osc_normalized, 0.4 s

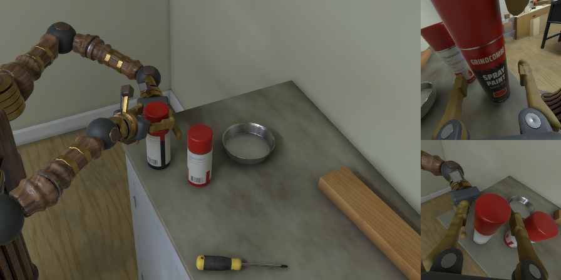R 427 334 181, 18 89 -42, 98 -20 0, 81. L 421 362 84, 49 -84 -21, -86 -51 1, 100. Camera 864 -582 1071, -21 69 -69, 94 33 4

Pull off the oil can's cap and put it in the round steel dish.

[-0.021, -0.283, 0.081, 0.057, -0.010, 0.017, -0.76, -0.038, 0.300, 0.320, 0.181, 0.108, -0.042, -0.90]
